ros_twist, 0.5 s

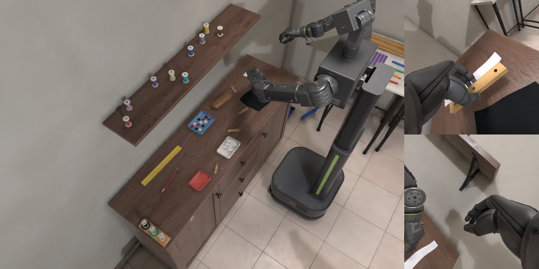R 453 -196 580, 47 17 -87, 82 30 50, 4, tips 12 31 105, 20 47 105, 5 48 105, -9 34 56, -18 33 50. L 503 -90 285, 0 1 -100, -2 100 1, 17, tips 12 -24 104, 20 -54 105, 5 -54 105, -8 -34 48, -18 -34 43. Base. Camera -145 1238 1903, 38 -41 -83, -80 -59 -7

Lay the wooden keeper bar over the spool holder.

right_twist: {linear: {x: 0.000, y: 0.000, z: 0.000}, angular: {x: 0.00, y: 0.00, z: 0.00}}
right_gripper: {position: 0.004}
right_thumb: {thumb_x: 0.000, thumb_y: 0.000, thumb_z: 0.000}
right_index: {index_x: 0.000, index_y: 0.000, index_z: 0.000}
right_middle: {middle_x: 0.000, middle_y: 0.000, middle_z: 0.000}
right_ring: {ring_x: 0.000, ring_y: 0.000, ring_z: 0.000}
right_little: {little_x: 0.000, little_y: 0.000, little_z: 0.000}
left_twist: {linear: {x: -0.014, y: 0.149, z: 0.044}, angular: {x: 0.00, y: -0.01, z: 0.67}}
left_gripper: {position: 0.003}
left_thumb: {thumb_x: -0.002, thumb_y: 0.000, thumb_z: 0.000}
left_index: {index_x: 0.000, index_y: 0.000, index_z: 0.000}
left_middle: {middle_x: 0.000, middle_y: 0.000, middle_z: 0.000}
left_ring: {ring_x: -0.002, ring_y: -0.003, ring_z: -0.001}
left_little: {little_x: 0.000, little_y: 0.000, little_z: 0.000}
cmd_vel: {linear: {x: 0.000, y: 0.000}, angular: {z: 0.000}}
